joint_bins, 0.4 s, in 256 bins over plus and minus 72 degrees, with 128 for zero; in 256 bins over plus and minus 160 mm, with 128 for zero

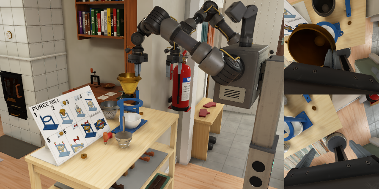R joints 136 2 -123 107 -48 36 -155, 461 -68 316, 0 0 -100, -18 -98 0, 110. L joints 125 13 -124 80 -71 38 131, 589 151 336, 0 0 -100, -39 -92 0, 3. Torso joints 810. Base. Camera -200 1318 680, 52 -80 -32, -84 -55 1

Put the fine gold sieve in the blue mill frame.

128 128 128 129 128 128 128 255 121 125 129 128 132 122 133 0 128 128 128 128
